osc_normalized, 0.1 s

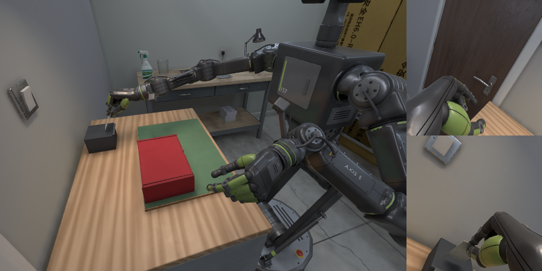R 748 -251 150, 63 -2 -78, 77 -8 63, 0, tips 15 41 124, 17 51 126, 6 44 63, -10 42 56, -22 41 51. L 502 263 202, 80 -40 -45, -52 -84 -17, 17, tips 15 -25 124, 15 -69 126, 6 -43 74, -10 -40 66, -21 -39 59. Base. Camera 622 529 502, -27 -79 -54, -95 32 2

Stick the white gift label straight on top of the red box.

[-0.048, 0.086, 0.011, 0.003, 0.004, -0.008, 1.00, 0.000, 0.000, 0.000, 0.000, 0.000, 0.000, 0.000, 0.000, 0.000, 0.000, 0.000, 0.000, 0.000, 0.000, 0.000, 0.000, 0.000, 0.000, 0.000, 0.000, 0.000, 0.65, 0.000, 0.000, 0.000, 0.000, 0.000, 0.000, 0.000, 0.000, 0.000, 0.000, 0.000, 0.000, 0.000, 0.000, 0.000, 0.000, 0.000, 0.000]
